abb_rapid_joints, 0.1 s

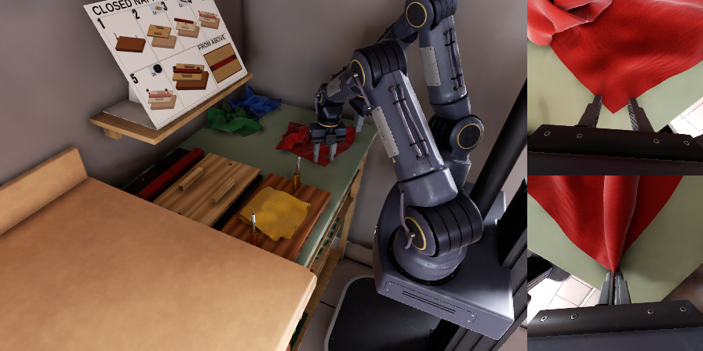R joints -36 33 -76 117 23 44 -89, 351 -361 42, 0 0 -100, 64 -77 0, 2. L joints -46 60 -1 80 -16 55 1, 406 -153 20, 0 0 -100, -82 -57 0, 42. Torso joints 438. Base. Camera 161 797 680, 35 -71 -61, -89 -45 1
T_ROB_R: MoveAbsJ [-35.7,33.0,-75.8,117.3,22.9,43.5,-89.1], vmax, fine, tool0;
T_ROB_R: g_MoveTo 2.3;
T_ROB_L: MoveAbsJ [-46.0,59.8,-0.9,80.5,-16.2,55.4,1.2], vmax, fine, tool0;
T_ROB_L: g_MoveTo 42.3;
Set_torso [438.4];
Set_base [0.0,0.0,0.0];

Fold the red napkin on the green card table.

T_ROB_R: g_MoveTo 4.7;
T_ROB_L: MoveAbsJ [-45.9,60.4,-1.0,80.8,-16.3,54.5,1.3], vmax, fine, tool0;
Set_base [-0.1,0.0,0.0];
